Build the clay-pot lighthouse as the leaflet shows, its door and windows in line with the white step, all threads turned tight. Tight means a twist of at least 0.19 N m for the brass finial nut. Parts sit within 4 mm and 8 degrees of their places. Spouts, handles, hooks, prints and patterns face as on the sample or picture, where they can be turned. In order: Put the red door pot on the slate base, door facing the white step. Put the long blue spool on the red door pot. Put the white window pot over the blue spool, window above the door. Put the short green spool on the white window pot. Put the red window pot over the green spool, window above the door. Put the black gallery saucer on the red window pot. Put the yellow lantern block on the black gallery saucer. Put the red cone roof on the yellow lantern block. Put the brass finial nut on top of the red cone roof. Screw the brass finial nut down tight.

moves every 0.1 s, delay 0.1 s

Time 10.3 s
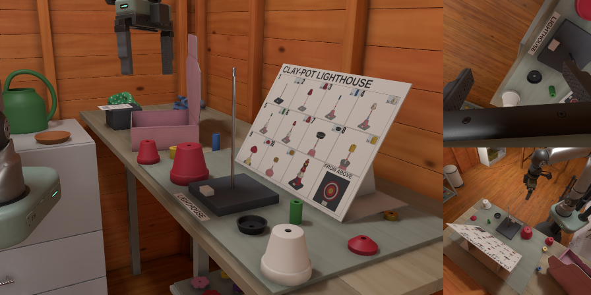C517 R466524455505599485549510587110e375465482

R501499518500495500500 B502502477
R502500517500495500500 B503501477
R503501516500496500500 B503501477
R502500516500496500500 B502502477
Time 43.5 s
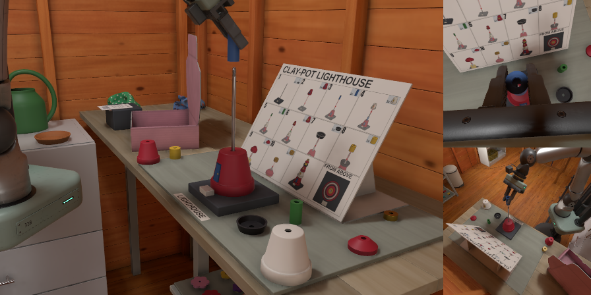C517 R511512470560577521534500406021e387466476

hold
hold
R501502503501500499500
R502505505
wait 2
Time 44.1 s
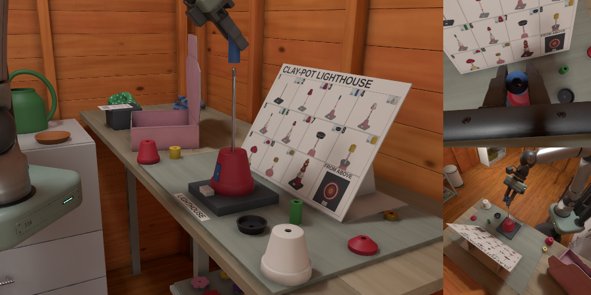C517 R511512471561576522534500406021e387466476

hold
R500504501
R500508501
R500510501
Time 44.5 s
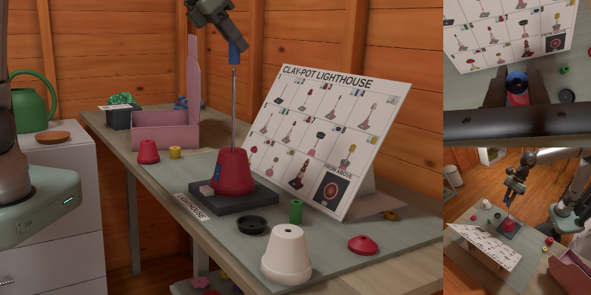C517 R511514472561576522534500406021e387466476

R499513500
R499522500
R500531500
R500541500
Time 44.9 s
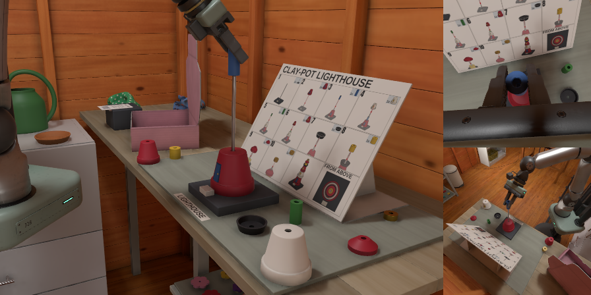C517 R511519472561576522534500406021e387466476

R500547500
R500550499
R499550499
R499546500
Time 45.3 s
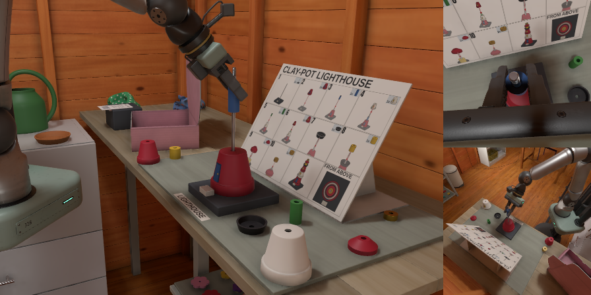C517 R511538472561576522534500406021e391467473

R499540500
R500527500
R500515500
R499506500
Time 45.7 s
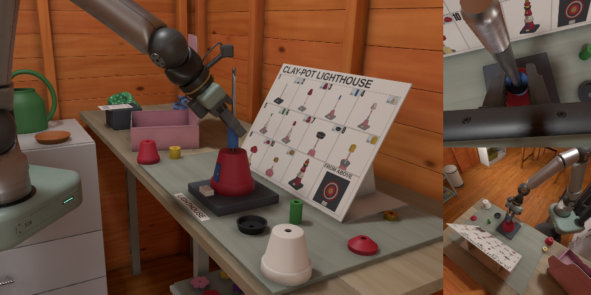C517 R511558472561576522534501406021e397469469

hold
hold
R500501500500500500514
hold
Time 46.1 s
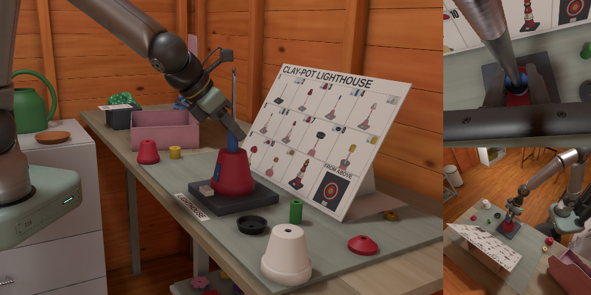C517 R511559472561576522534500406021e397469469

R500500500
hold
hold
hold
R497494499
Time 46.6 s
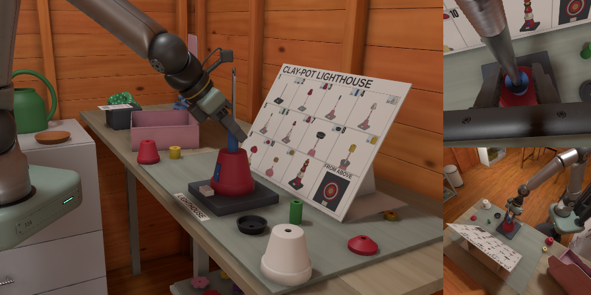C517 R511559472561576522534500406035e397469468

R493486497
R488474495500501500500
R484465492500503500540
R482460486500508500540
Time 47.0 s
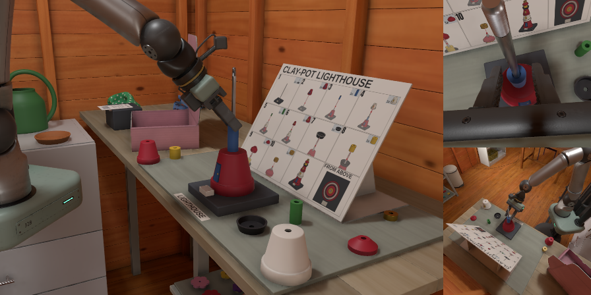C517 R507551470561576521532500405040e392467471

R484460479500514501525
R487462470500520501500
R489464463500525500500
R492467459500527500500
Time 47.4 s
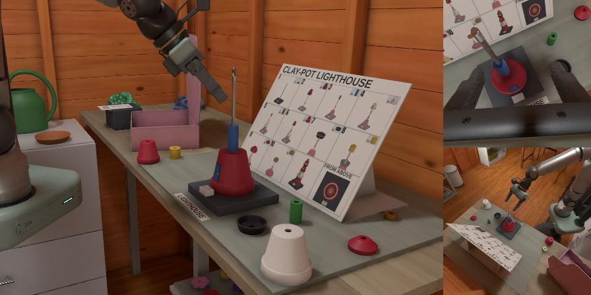C517 R500533459564576505508500400081e380464480

R494469456500528500500
R498472453500528500500
R501474454500527500500
R508481460500525500500
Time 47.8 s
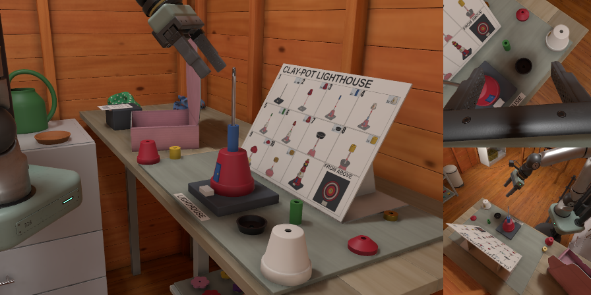C517 R498520439561576478466500406081e377464481

R515489467500522500500
R521502475500519500500
R524515481500519500500
R525528485500522500500
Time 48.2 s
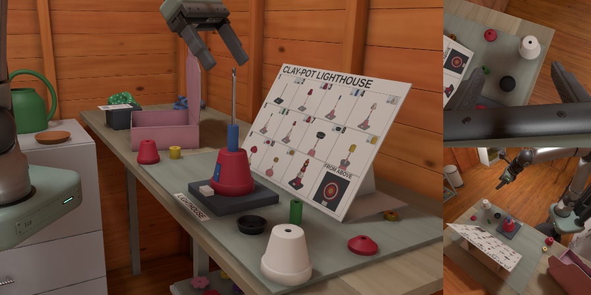C517 R505517426550577460438501422081e387466474

R525537487500525500500
R524542488500526499500
R522544490499526499500
R520544491499526500500
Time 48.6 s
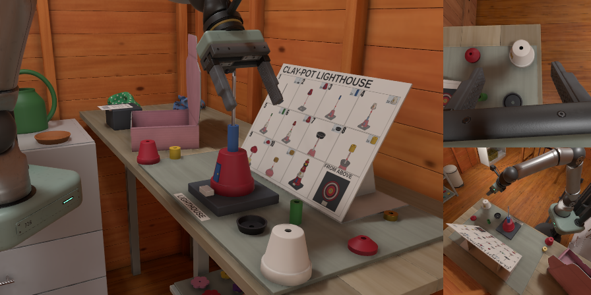C517 R516534420532577445413501451081e407472468

R520544491500526500500
R519545489500525499500
R517545488500523499500
R514542487500517500500
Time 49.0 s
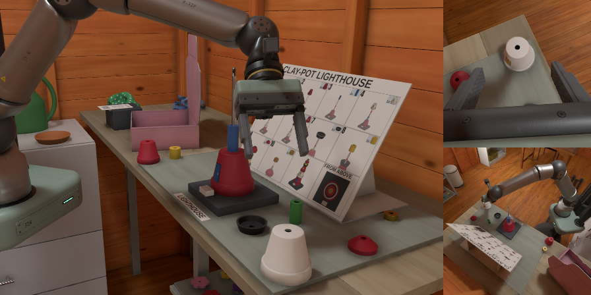C517 R525554415508577436401501488081e430487467

R511537485500511500500
R506526487500506500500
R502516491
R500507495
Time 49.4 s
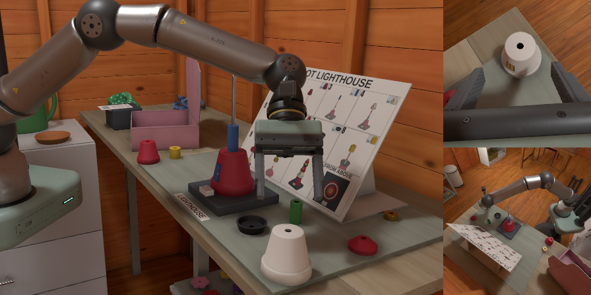C517 R529569409498577436400500504081e443502465

hold
hold
hold
R497502496
R494506490
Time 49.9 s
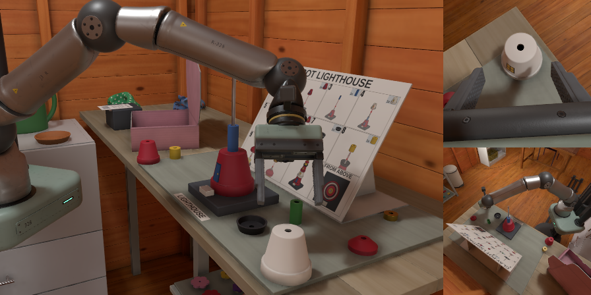C517 R529570409498577436400501503081e444502464

R494513482
R496520477501500501500e502509485
R498521478e504511485
R499517482e503509489
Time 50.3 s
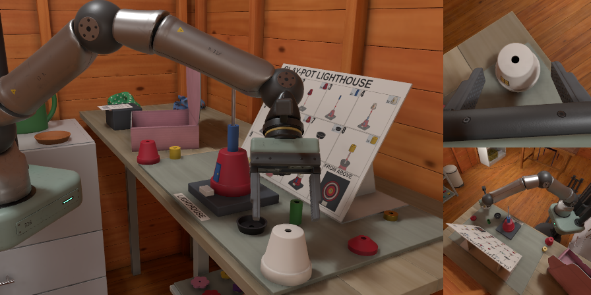C517 R526575401498577436400500503081e444504460

R500512488
R500508492
hold
hold
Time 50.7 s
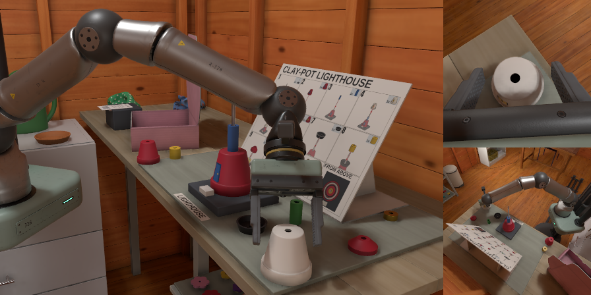C517 R526581395497577437400500504081e445507457

R500500500500500500460
R500500500500500500460
R500500500500500500460
R500500500500500500490
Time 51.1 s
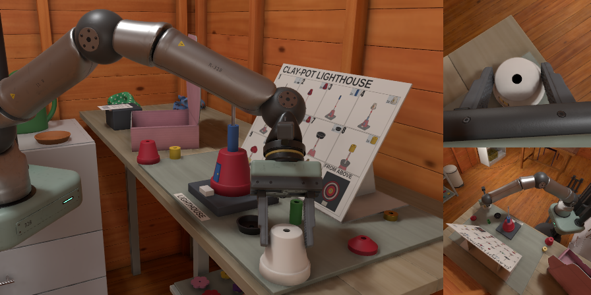C517 R526581395498577437400500503057e445507457

R500500500500500500490
R500500500500500500490
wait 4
R500493500
R500484500
R500471502500496499500
R500460504500491499500
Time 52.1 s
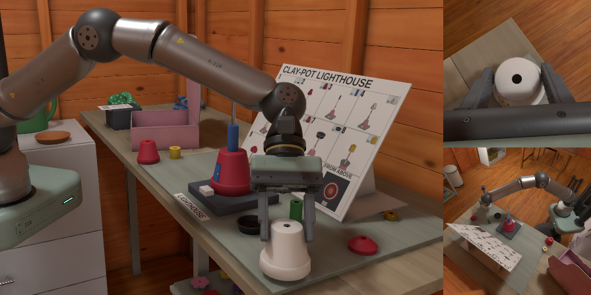C517 R526578395497577437400499503056e445506457

R499454507500484500500
R499454510500477500500
R498457514500473500500
R497461518500472500500
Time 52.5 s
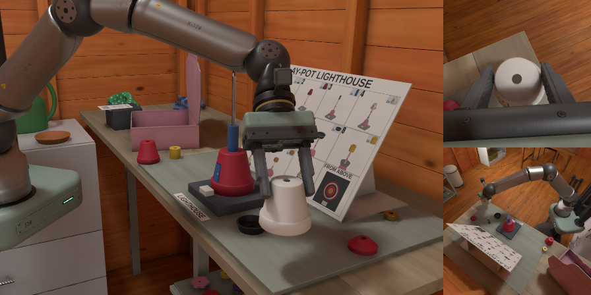C517 R526562397510577437401500484056e433492458

R497465522500472500500
R495467526500472500500
R494470529500471500500
R495471530500471500500
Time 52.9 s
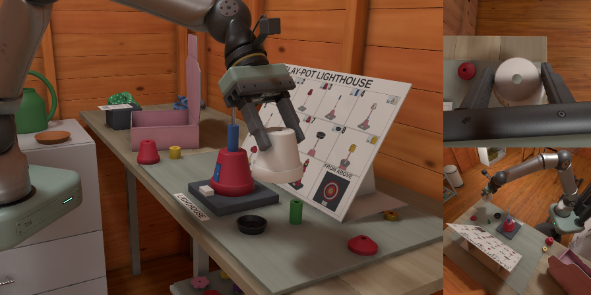C517 R524543408539577449420500440056e416479460

R495470530501472501500e468488494
R494470529501471501500
R494470528500471500500
R494469529500471500500
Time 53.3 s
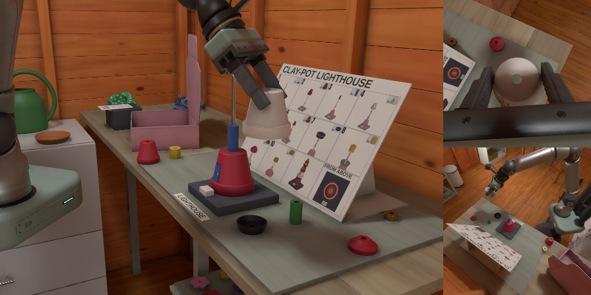C517 R522529421556577471454500411056e401473458

R494469528501471500500
R494468527501471500500
R495467527500471500500
R494467527500471500500
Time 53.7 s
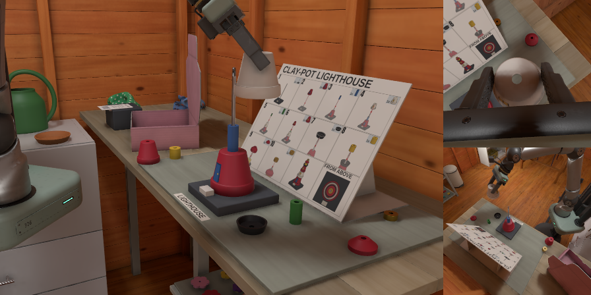C517 R519515434564577498497500400056e393471455

R493469528501471501500
R492472530501471501500e509511479
R492479534500471500500
R491486536500471500500
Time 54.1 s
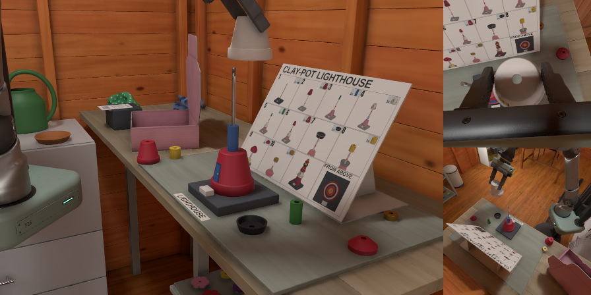C517 R516501448558577525541499409056e394474448

R490498538501472501500
R490511536501472501500
R491522533500472500500
R493532526500474500500
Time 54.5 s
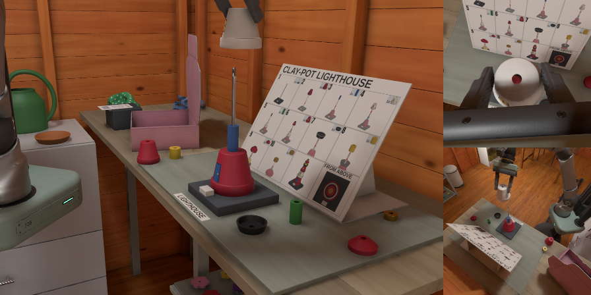C517 R512499462544577545572500431056e400478442

R495539516501480500500
R498540506500486500500
R499530501500493500500
R500520500500498500500
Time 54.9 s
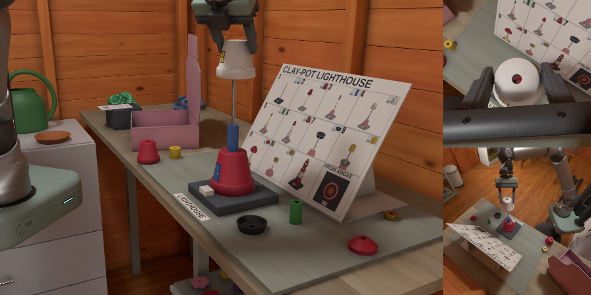C517 R509516472525577559593499462056e405485436

R499509500
hold
R500500500
hold
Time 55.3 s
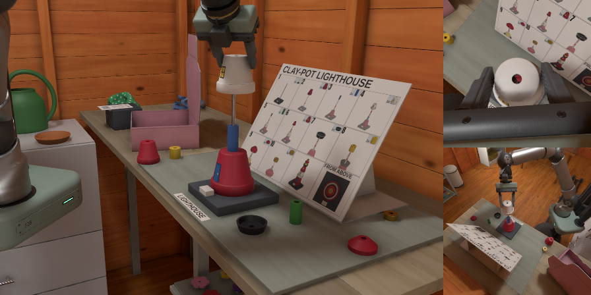C517 R509521472524577559593499464056e405485434

R500501500500499501500
R499505500500499502500
R499509500500500502500e502504495
R499511500501501502500
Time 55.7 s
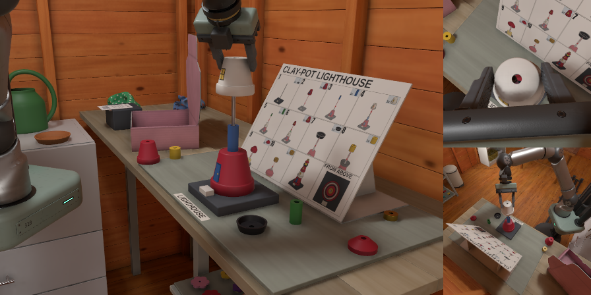C517 R509522472522577559594501465056e406486434

R499512500501501502500
R500512499
R500512499
R500524499
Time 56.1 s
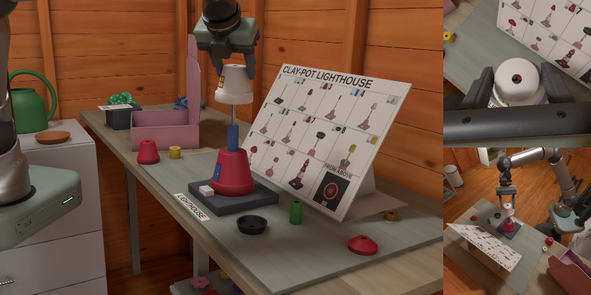C517 R509526472521577560593503464056e406487432

R500539499
R500558498497500502490
R501566498497501503490
R502501500500500500490
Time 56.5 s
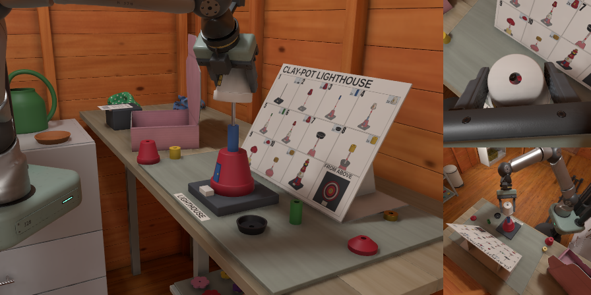C517 R509533473522575562593502464064e406489429

R503501500500500500490
R502501501500500500490
R500501501499500500500
R500501499
